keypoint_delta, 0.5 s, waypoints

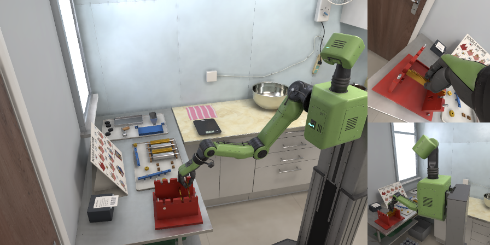R -15 982 1129, 0 100 2, -99 0 -16, 0, tips 15 38 124, 24 53 125, 6 53 125, -10 43 56. Base. Camera 1973, -2 49 87, 100 3 0

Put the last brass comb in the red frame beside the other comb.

R501508500t502511496i499496499m499495498r500500500 B500500500
